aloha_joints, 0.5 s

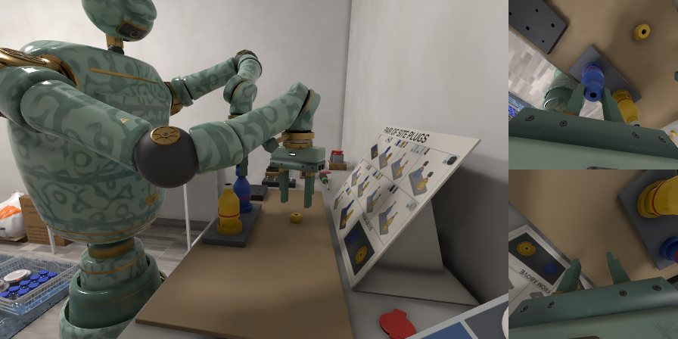R joints 76 10 -57 76 113 -141 -137, 561 -66 111, 0 0 -100, -91 42 0, 47. L joints 127 20 -117 116 127 -75 138, 403 62 145, 0 0 -100, 50 -87 0, 32. Torso joints 272. Camera 572 -614 303, -19 96 -22, 98 19 -1
[2.209, 0.346, -2.050, 2.032, 2.222, -1.317, 2.407, 0.29, 1.333, 0.180, -0.995, 1.333, 1.970, -2.453, -2.392, 0.43, 0.272]

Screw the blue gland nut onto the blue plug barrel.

[2.155, 0.367, -2.000, 2.035, 2.197, -1.381, 2.139, 0.00, 1.333, 0.180, -0.995, 1.332, 1.969, -2.453, -2.393, 0.43, 0.272]
